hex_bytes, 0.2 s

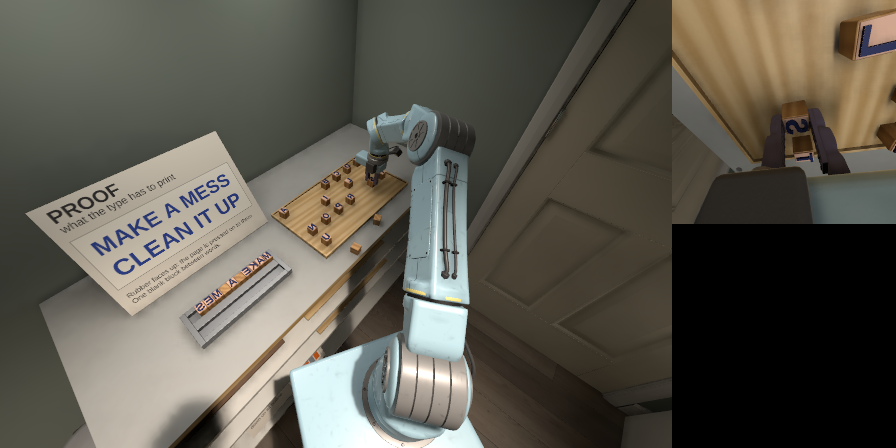R 137 608 737, 0 100 -1, -74 1 67, 25. Head -18 49. Camera 645, 0 75 66, 100 0 0

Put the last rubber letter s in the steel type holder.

82080571A800800800FFF800800
